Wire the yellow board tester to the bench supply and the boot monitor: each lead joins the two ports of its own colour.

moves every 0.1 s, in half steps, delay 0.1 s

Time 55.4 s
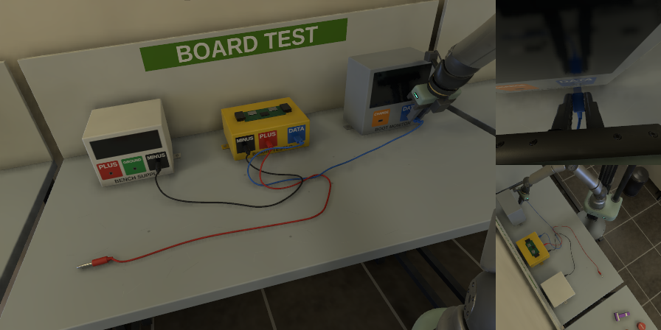C535 R609618468488586549597500523016e599524361

R497500514
R494500518
R493500519
R490500522
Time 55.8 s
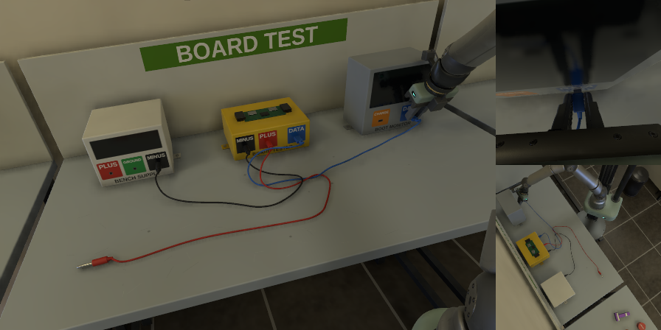C535 R608618470489587548597500523016e598526363

R489500528
R489500525503500501500
R490500522
R493500519
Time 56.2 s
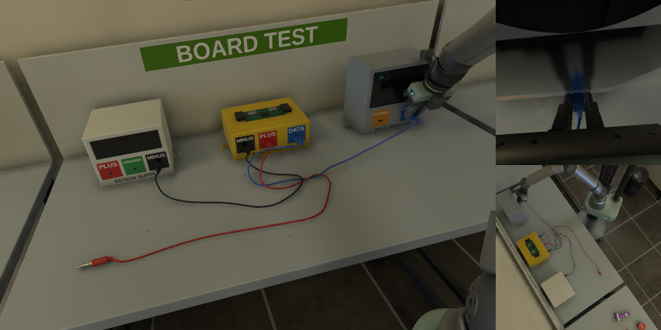C535 R608618471489588547597500523016e598527364

R496500512
R497500507
hold
hold
